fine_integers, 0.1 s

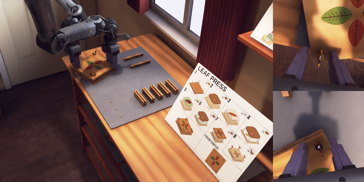R 376 -28 66, 1 0 -100, 12 -99 0, 46. L 196 43 65, 0 0 -100, 12 -99 0, 44. Base. Camera -77 -1310 1024, 32 69 -65, 91 -42 1
37576,-2773,6562,-31332,-1891,-102,4608,19635,4294,6474,31339,1867,-44,4371,0,0,0

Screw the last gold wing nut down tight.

37594,-2823,6562,-31334,-1901,-100,4607,19679,4174,6575,31342,1857,-46,4829,-7,-2,-1
